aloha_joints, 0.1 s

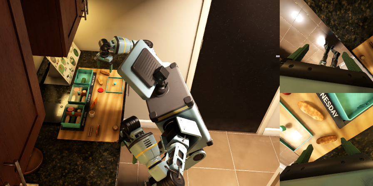R joints 120 92 -82 101 -88 100 -44, 385 -568 60, 0 0 -100, 80 -60 0, 92. L joints 144 69 -78 125 121 -113 83, 343 318 208, 0 0 -100, 35 -94 0, 110. Torso joints 392. Base. Camera 518 1207 1446, -17 -72 -67, -98 18 6
[2.521, 1.206, -1.358, 2.178, 2.104, -1.978, 1.455, 1.00, 2.091, 1.613, -1.425, 1.765, -1.533, 1.744, -0.775, 0.84, 0.392, 0.000, 0.000, 0.000]

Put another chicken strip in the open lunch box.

[2.521, 1.206, -1.358, 2.178, 2.105, -1.978, 1.456, 1.00, 2.079, 1.617, -1.433, 1.764, -1.537, 1.723, -0.781, 0.84, 0.392, 0.000, 0.000, 0.000]
